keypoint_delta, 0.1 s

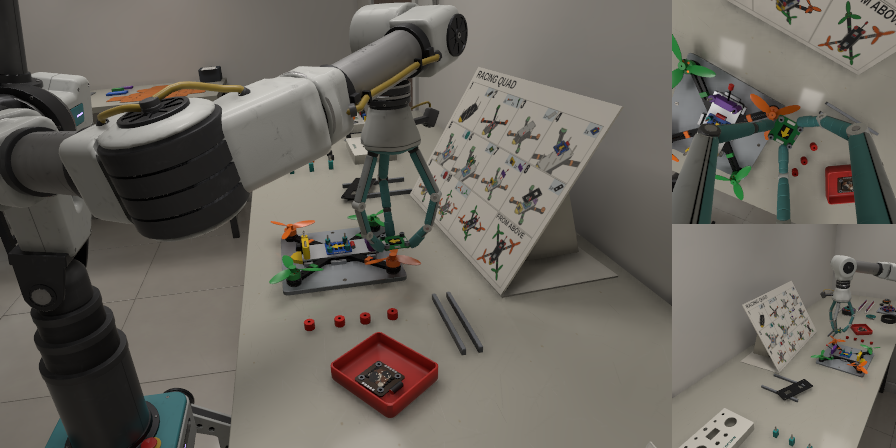R 62 348 679, 1 100 0, 13 0 -99, 38, tips 0 -22 199, 25 13 199, -23 12 199. Base. Camera 428, -3 42 91, 100 8 0

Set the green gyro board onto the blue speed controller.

R457494545501500485497501514t500505499i488495497m513495497 B500500500
